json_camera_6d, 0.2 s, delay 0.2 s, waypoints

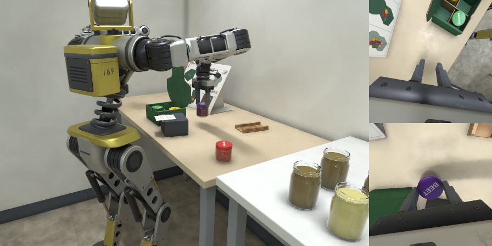R 89 -98 1331, 0 95 32, 62 25 -75, 59. L -207 -319 1575, 14 97 17, -72 22 -66, 29. Base. Camera 1250, 0 -95 -32
{"right": {"position": [0.089, -0.098, 1.331], "rotation": [0.788, -0.201, 0.582, 0.616, 0.251, -0.747], "gripper": 0.059}, "left": {"position": [-0.207, -0.319, 1.575], "rotation": [0.677, 0.030, -0.736, -0.722, 0.222, -0.655], "gripper": 0.029}, "base": [0.000, 0.000, 0.000]}

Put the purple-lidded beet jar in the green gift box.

{"right": {"position": [0.090, -0.184, 1.303], "rotation": [0.796, -0.200, 0.571, 0.605, 0.262, -0.752], "gripper": 0.044}, "left": {"position": [-0.207, -0.319, 1.574], "rotation": [0.684, 0.024, -0.729, -0.715, 0.220, -0.664], "gripper": 0.029}, "base": [-0.001, 0.000, 0.000]}
